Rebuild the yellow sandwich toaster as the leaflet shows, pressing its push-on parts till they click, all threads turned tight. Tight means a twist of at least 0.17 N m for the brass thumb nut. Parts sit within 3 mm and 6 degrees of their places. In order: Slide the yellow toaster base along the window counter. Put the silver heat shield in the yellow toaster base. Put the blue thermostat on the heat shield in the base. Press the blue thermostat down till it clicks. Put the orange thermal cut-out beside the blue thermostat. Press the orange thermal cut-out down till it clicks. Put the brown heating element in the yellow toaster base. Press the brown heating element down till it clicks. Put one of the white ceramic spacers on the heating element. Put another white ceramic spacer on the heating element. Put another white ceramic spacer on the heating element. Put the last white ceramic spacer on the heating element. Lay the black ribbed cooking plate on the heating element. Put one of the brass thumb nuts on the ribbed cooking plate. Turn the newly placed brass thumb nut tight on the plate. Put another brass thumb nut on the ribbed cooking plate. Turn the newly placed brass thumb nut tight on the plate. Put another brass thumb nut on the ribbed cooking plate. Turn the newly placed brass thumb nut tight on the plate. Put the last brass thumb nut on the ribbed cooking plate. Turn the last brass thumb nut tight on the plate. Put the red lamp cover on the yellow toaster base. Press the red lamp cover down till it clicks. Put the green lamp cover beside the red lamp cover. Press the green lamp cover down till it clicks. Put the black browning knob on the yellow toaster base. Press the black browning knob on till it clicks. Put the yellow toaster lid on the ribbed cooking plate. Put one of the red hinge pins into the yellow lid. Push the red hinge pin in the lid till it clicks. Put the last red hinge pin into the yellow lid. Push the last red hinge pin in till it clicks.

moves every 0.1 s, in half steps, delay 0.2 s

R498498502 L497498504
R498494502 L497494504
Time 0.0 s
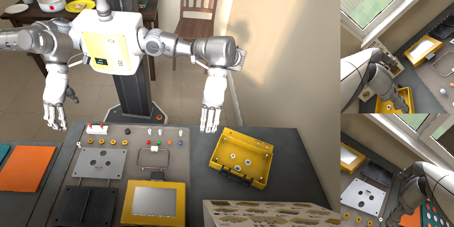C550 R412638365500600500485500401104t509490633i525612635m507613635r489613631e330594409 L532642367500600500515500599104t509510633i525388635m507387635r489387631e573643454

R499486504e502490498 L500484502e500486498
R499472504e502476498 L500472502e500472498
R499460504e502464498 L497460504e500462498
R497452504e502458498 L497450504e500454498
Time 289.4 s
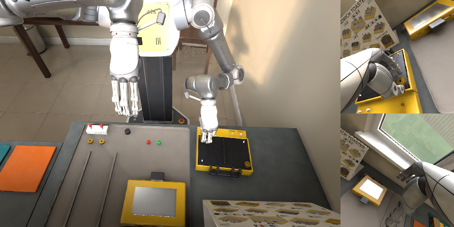C550 R477598350500600500497500400104t509490633i525612635m507613635r489613631e391553383 L537690378499600500475500597027t515471634i526427636m507427636r489456568e582677467

L500506502501496496500t501496500i500505500m500505500
Lt500501500i500505500m500500499
Lt500497499i499501499m500502499
L498500502500506500500t501494498i499502499m500503499r500500497
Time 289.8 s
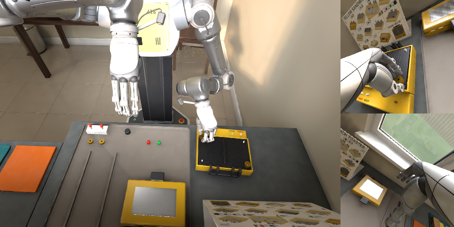C550 R477598350500600500497500400104t509490633i525612635m507613635r489613631e391553383 L537692378500600499456500590019t516467635i526433636m507432636r489457571e570683465

L498500502500548500500t501495499i499501499m500502500
L500498502500592500500r500500497e623432527
L502498502500614500500t500496499m500502499r500500497
L502498502500618502500
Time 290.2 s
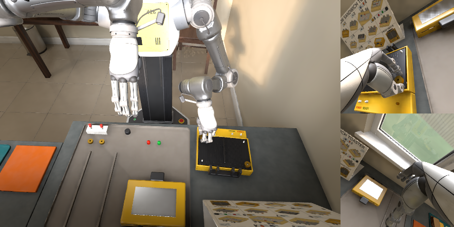C550 R477598350500600500497500400104t509490633i525612635m507613635r489613631e391553383 L536692378501600500478500598018t516467634i525433635m507432636r489457569e575681466

L500498502499618504500t500495499r500499498
L500498502499616504500t500495499m500503499r500499498
L500498500499618504500t500495499i500502500e586348416
L500496498501608504500t500496499i500501500m500502499
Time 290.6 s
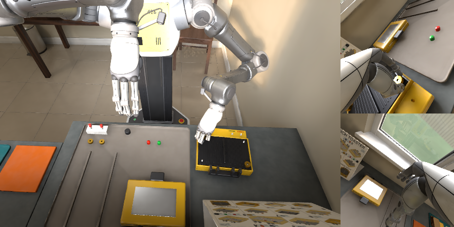C550 R477598350500600500497500400104t509490633i525612635m507613635r489613631e391553383 L536692379501600500561499579018t516467634i525433635m507432635r489456566e605657465

L500492498501568504500t500498500m500501500
L498488500500518502500t500500499i500499500m500499500r500500501
L498484502500458500500t500501500i500499500m500499500e495530534
L498484502500408500500i500498500m500498500e477580573
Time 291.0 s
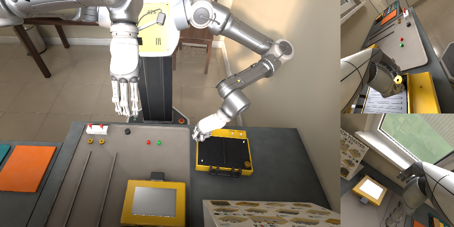C550 R477599349500600500497500400104t509490633i525612635m507613635r489613631e391553383 L536692378500600500596500529019t516468634i525433635m507432635r489456565e618632449

L497488504498386502500t500501500e443624582
L498494502498382500500t500502500i500497500m500497500e411646565
L498498502498380498500i500497500r500501503
L498500500498380498500r500501504
